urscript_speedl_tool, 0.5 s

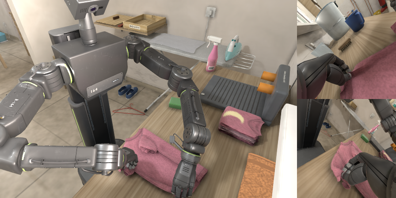R -91 614 378, -2 100 -5, 43 5 90, 0, tips 13 36 102, 18 49 105, 3 47 104, -10 44 102, -23 46 92. L 95 623 293, -6 99 -13, 42 15 90, 0, tips 14 -36 102, 18 -48 105, 4 -48 104, -11 -43 103, -23 -45 92. Base. Camera 647, 0 62 79, 100 0 0

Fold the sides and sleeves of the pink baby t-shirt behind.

speedl(in_tool([-0.009, 0.039, -0.048, 0.28, 0.04, 0.18]), a=5) # right
rq_move(255) # right
set_thumb([0.000, 0.000, 0.000]) # right
set_index([0.000, 0.000, 0.000]) # right
set_middle([0.000, 0.000, 0.000]) # right
set_ring([0.000, 0.000, 0.000]) # right
set_little([0.000, 0.000, 0.000]) # right
speedl(in_tool([-0.001, 0.003, -0.024, 0.30, 0.03, 0.11]), a=5) # left
rq_move(255) # left
set_thumb([0.000, 0.000, 0.000]) # left
set_index([0.000, 0.000, 0.000]) # left
set_middle([0.000, 0.000, 0.000]) # left
set_ring([0.000, 0.000, 0.000]) # left
set_little([0.000, 0.000, 0.000]) # left
set_base([0.000, 0.000, 0.000])
